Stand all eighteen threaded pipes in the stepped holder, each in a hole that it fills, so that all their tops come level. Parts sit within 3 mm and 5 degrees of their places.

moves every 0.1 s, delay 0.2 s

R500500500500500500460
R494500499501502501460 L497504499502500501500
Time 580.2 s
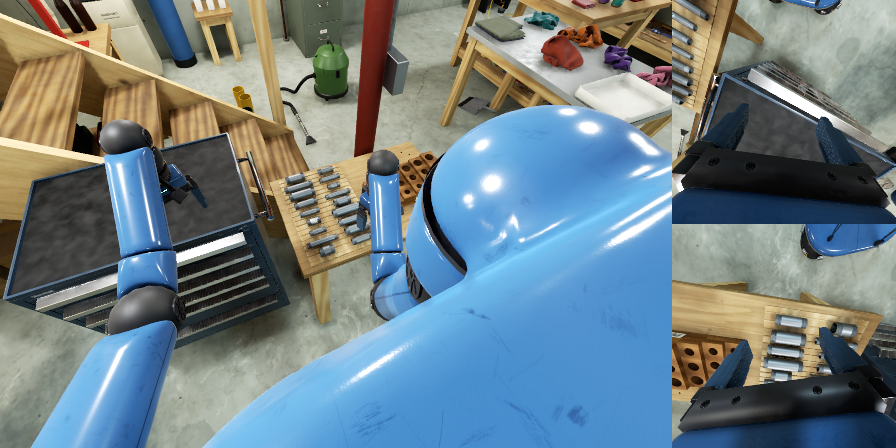C557 R524687376500600500426500433094e527653300 L400648350500600500426500433094e424613278 E458556

R485501497501506502460 L492511498504500502500
R475502493502510504500 L485520495508499503500
R465502490503513506460 L479527492511499504500
R455503486502517508464 L476531488513499505500
R448503481501521510500 L474530485515499506500
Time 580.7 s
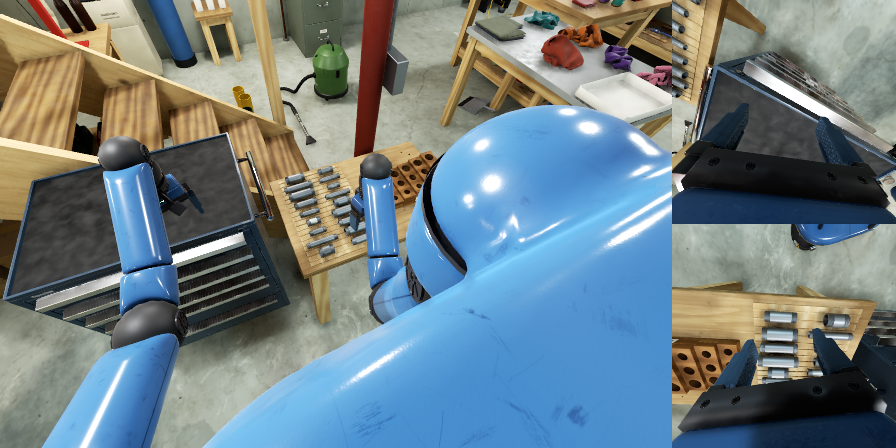C557 R515688374496600503419498442070e526654297 L395654349496600509427503432094e423619274 E458556

R447502476499522511500 L476528481516499508500
R448501473498522512500 L478524477515499509500
R451500470496522512500 L480519473515499509500
R453499467494521513500 L482514470515499510500
R456498465492521513500 L485510466514498510500
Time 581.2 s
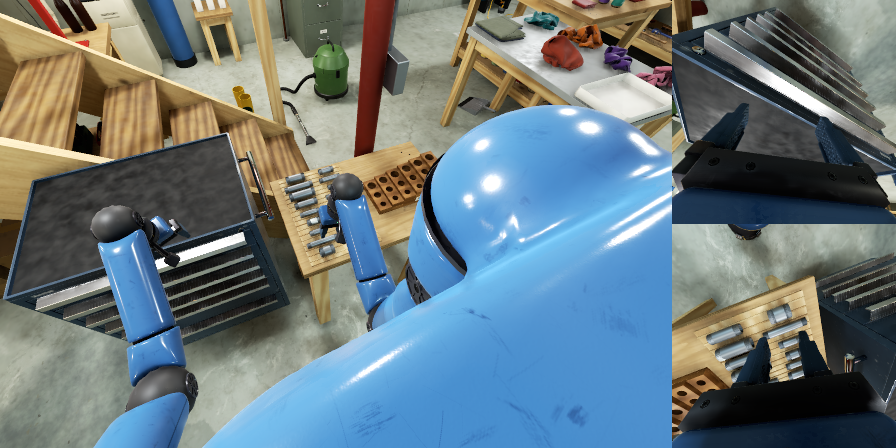C557 R491689363481598507405484474041e525656287 L383669340484593533427511433094e425639252 E458556

R459496463490521512500 L487506464514498511500
R462495461488520512500 L490501462513498512500
R466494459487519511500 L493497460513497512500
R469494458486518510500 L495493458513497512500
R472493458485518510500 L498489457512497513500
